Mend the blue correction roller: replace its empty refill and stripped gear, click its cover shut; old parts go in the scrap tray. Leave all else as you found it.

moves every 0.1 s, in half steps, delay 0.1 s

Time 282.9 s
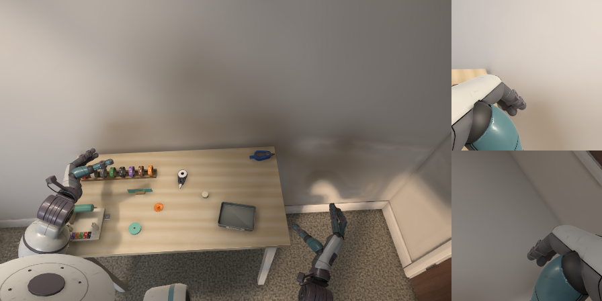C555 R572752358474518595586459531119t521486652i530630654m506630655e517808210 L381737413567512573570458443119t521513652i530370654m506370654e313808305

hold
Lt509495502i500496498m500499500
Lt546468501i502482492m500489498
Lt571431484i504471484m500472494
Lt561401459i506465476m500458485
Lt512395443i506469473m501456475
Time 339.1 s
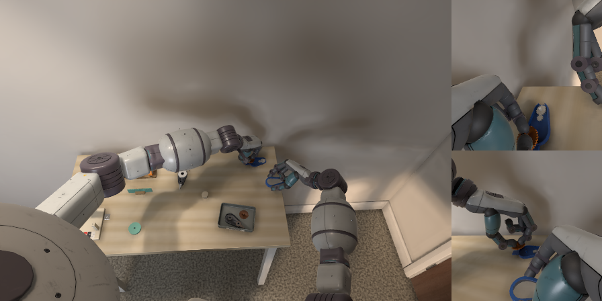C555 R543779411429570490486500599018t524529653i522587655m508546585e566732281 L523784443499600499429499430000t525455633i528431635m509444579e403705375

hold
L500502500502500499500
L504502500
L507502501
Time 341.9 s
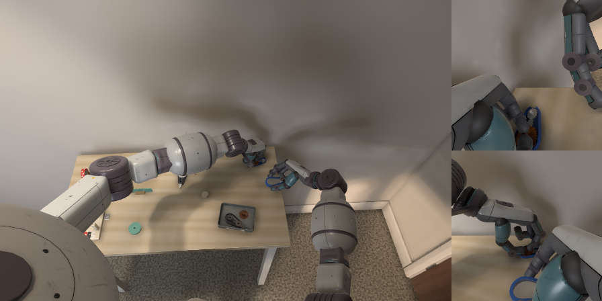C555 R543779411429570490486500599018t524529653i522587655m508546585e566732281 L527790443500600500429500430000t525455633i528431635m509444579e410706373

L500500500t500499500i500501500
Lt500501500i500499500
hold
Lt500501500i500499500
Lt500502500i500499500
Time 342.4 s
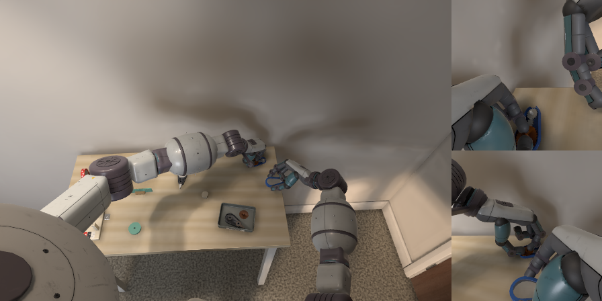C555 R543779411429570490486500599018t524529653i522587655m508546585e566732281 L527790443500600500429500430000t525456633i527429635m509444579e410706373

Lt500504500i500497500
Li500496500
Li500498500
Lt501502500
L500500500
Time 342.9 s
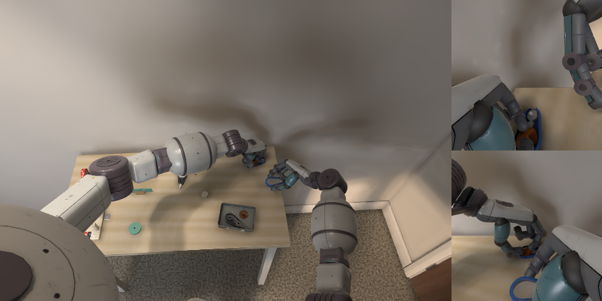C555 R543779411429570490486500599018t524529653i522587655m508546585e566732281 L527790443500600500429500430004t524460633i527426635m509444579e410706373

L500498500t501500500
L500492500t500499500
L500482500t499498500i499499500m500501504
L500472500m500502508
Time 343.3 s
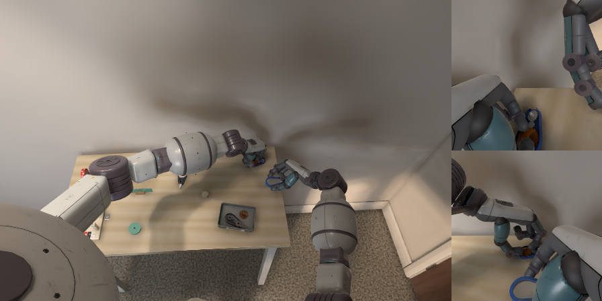C555 R543779411429570490486500599018t524529653i522587655m508546585e566732281 L527789443500600500429500430005t525460633i527426635m509444579e410706373

L500466500m500502509
R500500500 L500470500m500500508
Lm500500506
hold
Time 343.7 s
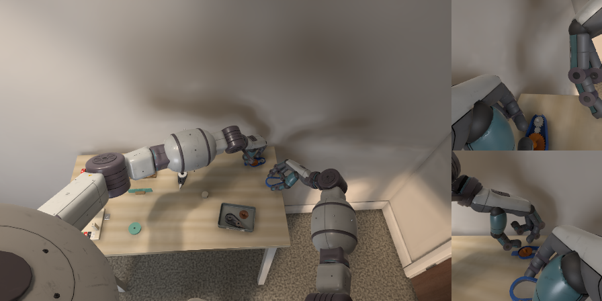C555 R543779411429570490486500599018t524529653i522587655m508546585e566732281 L527783443500600501429501430003t524459633i526425635m509446589e408704374

hold
Lm500500501
L491498500t500503501i500497500
L475498496500502500500t500507501i499493500
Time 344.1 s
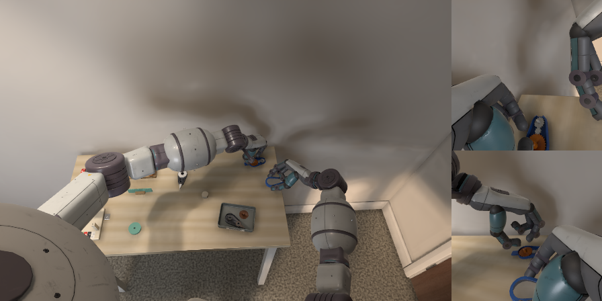C555 R543779411429570490486500599018t524529653i522587655m508546585e566732281 L527782443500600500429500430003t524459633i526425635m509446592e408704375

L448498490500510500500t500510500i499490499
L422498484500522500500t500511500i499490500e410492512
L399496484498530501500t500511500i499490500
L389492482497538499500t499509503i498491503
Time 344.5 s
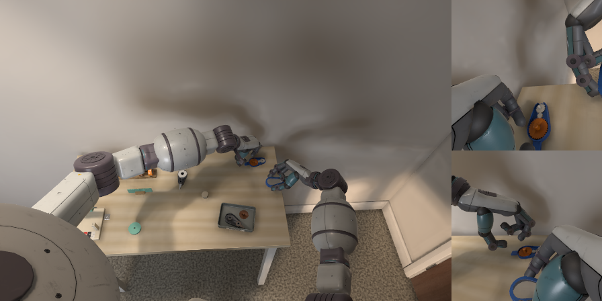C555 R543779411429570490486500599018t524529653i522587655m508546585e566732281 L518782441500600501424500435018t524469633i525415635m509446593e396704376

L385492480497542499500
L385492480497542499500
L385490480497542499500
L385490480497542499500e407474490
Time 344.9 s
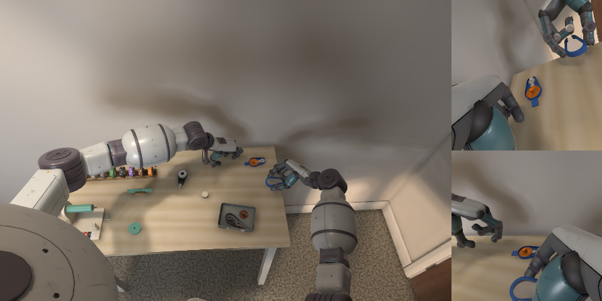C555 R543779411429570490486500599018t524529653i522587655m508546585e566732281 L494780437500600501409500460031t523477636i524406638m509446593e371700376

L385492480496542500500
L385494480496542500500
L390502480497540502500
L401510483498534501500
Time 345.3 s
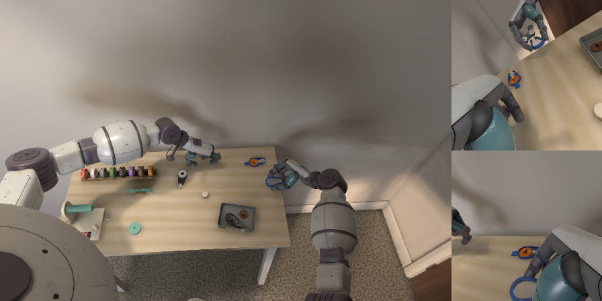C555 R543779411429570490486500599018t524529653i522587655m508546585e566732281 L469778432500600501401500489031t523478636i524406638m509446593e352696372

L420512485497526499500
L443512489e470496487
L465508495498506501500
L486504499
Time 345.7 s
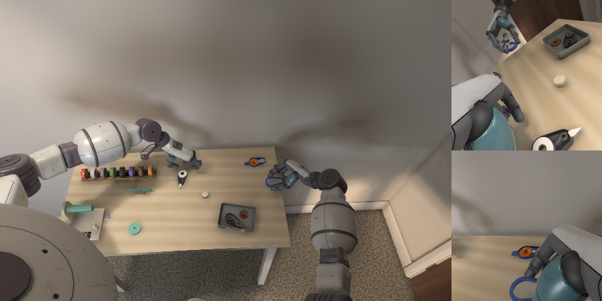C555 R543779411429570490486500599018t524529653i522587655m508546585e566732281 L452781429501600500400501507031t523478636i524406638m509446593e341696368

hold
hold
hold
hold
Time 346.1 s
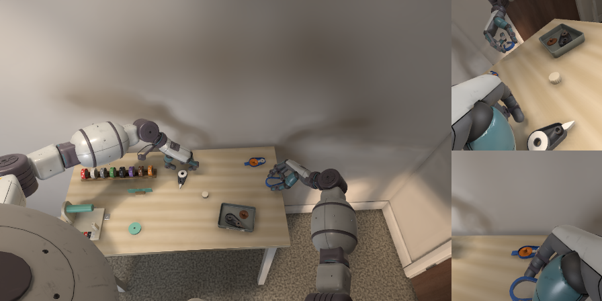C555 R543779411429570490486500599018t524529653i522587655m508546585e566732281 L450781429500600500400500508031t523478636i524406638m509446593e341695367

L495512491
L494522485500498500500
L495530487
L499528494
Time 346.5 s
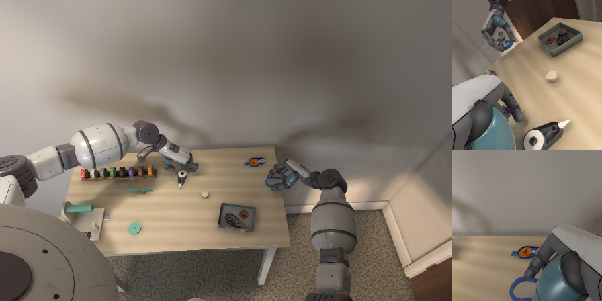C555 R543779411429570490486500599018t524529653i523587655m508546585e566732281 L449784427500600500400500508031t523478636i524406638m509446593e340696366

L499526498
L500518500
hold
L500502500
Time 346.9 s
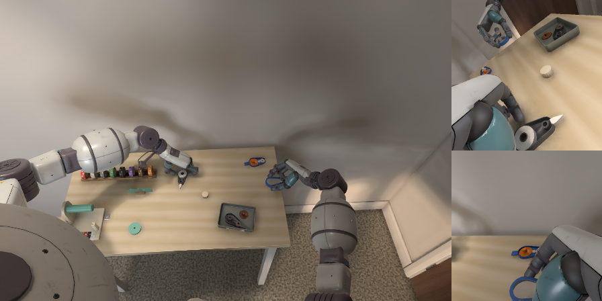C555 R543779411429570490486500599018t524529653i523587655m508546585e566732281 L449789426500600500400500508031t523478636i524406638m509446593e341699365

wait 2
Lt501497497i501503497
Lt501495497i501505497
hold
Li501504499
